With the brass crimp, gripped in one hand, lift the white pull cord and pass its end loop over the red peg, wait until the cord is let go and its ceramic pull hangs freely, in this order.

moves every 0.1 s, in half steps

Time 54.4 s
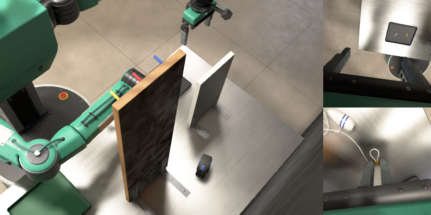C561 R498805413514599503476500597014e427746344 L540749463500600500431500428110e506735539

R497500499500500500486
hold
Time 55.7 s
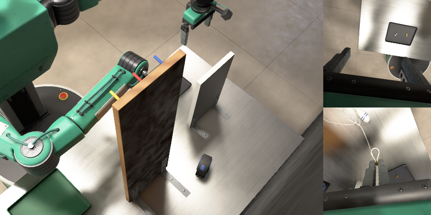C561 R496783412514599496460509591007e427732344 L540749463500600500431500428110e506735540

R478416488469448500500
R476416489468446502500
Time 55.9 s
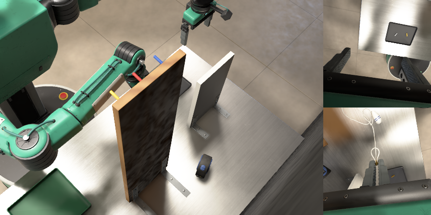C561 R494774411515598488443519580007e427724345 L540750463500600500431500428110e506735540

R478412488468444502500
R478412488468444502500
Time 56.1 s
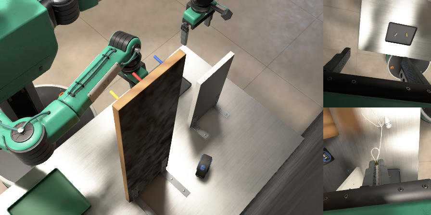C561 R492765410518596480428527564007e426717346 L540749463500600500431500428110e506735539

R480410487468444499500
R481412488468446499500e475412509
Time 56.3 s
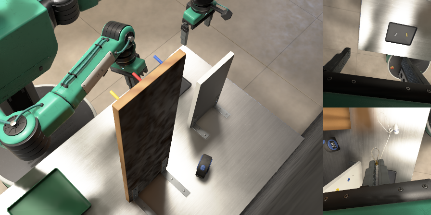C561 R490756408523594473417533545007e425709347 L540749463500600500431500428110e506735539

R481410488467446500500e466396514
R481408488465448501500e465408515
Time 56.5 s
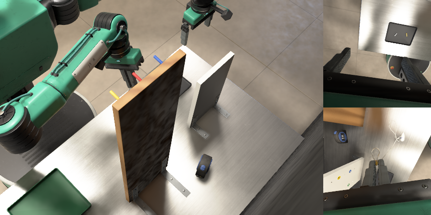C561 R489749407528591469412537529007e421698348 L540749463500600500431500428110e506735539

R481406488461450501500e466420517
R483402487456454502500e456404531
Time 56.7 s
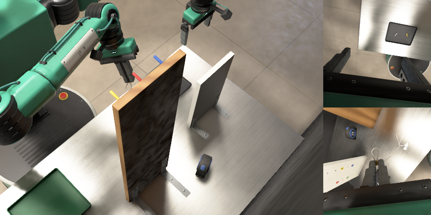C561 R487737406536585461408539501007e417690349 L540749463500600500431500428110e506735540

R481398486451462501500e450400541
R483396487447466498500e454416543
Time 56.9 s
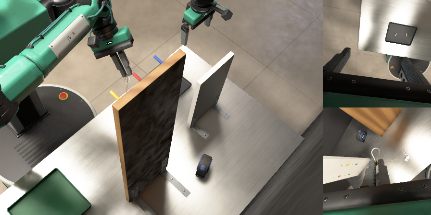C561 R486729405540579455409538485007e411678353 L540749463500600500431500428110e506735539

R485396488444470498500e447416548
R486394485441472497500e434412554
